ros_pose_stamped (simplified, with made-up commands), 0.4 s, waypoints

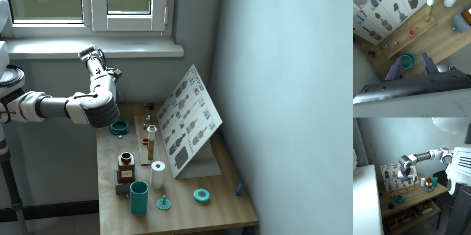R 584 179 182, 43 -8 -90, -31 -95 -6, 52. Base. Camera 630 -1057 1034, 13 80 -59, 99 -10 8
pose: {position: {x: 0.5842, y: 0.1795, z: 0.1825}, orientation: {x: 0.961, y: -0.158, z: 0.225, w: 0.005}}
gripper: {position: 0.0522}
base: {forward: 0.0000, left: 0.0000, turn_left: 0.000}

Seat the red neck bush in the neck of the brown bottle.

pose: {position: {x: 0.7024, y: 0.1406, z: 0.0765}, orientation: {x: 0.958, y: -0.170, z: 0.228, w: 0.044}}
